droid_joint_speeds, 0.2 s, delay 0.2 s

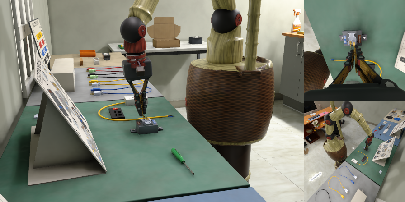R joints -47 21 34 88 -2 44 127, 402 385 67, -8 -12 -99, 97 20 -10, 0. Torso joints 241. Base. Camera 378 1470 419, -1 -96 -29, -100 1 -1

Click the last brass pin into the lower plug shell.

[-0.01, 0.02, 0.00, -0.01, 0.00, 0.00, 0.01, 1.00, 0.000, 0.000, 0.000, 0.00]
